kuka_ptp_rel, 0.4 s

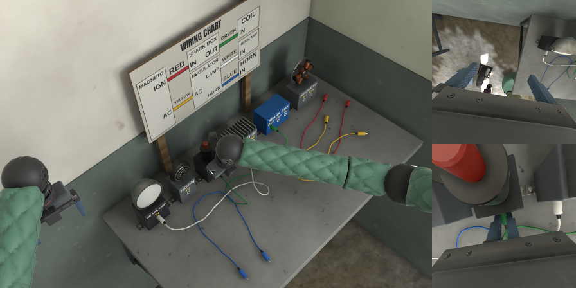R joints 36 19 -47 82 26 -78 35, 874 -81 50, 34 3 -94, 10 -99 1, 12. L joints 63 55 -60 94 75 -98 34, 822 421 352, 0 0 -100, 0 -100 0, 110. Torso joints 915. Base. Camera 165 376 1288, 52 -33 -79, -60 -80 -6

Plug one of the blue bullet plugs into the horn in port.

R: PTP_REL {A1 0.03, A2 -0.04, A3 0.00, A4 -0.11, A5 0.02, A6 0.03, A7 -0.04}
R: GRIP(26.2)
L: PTP_REL {A1 0.01, A2 -0.06, A3 -0.02, A4 -0.11, A5 -0.01, A6 0.00, A7 -0.05}
SET_base({forward -0.3, left 0.0, turn_left -0.02})
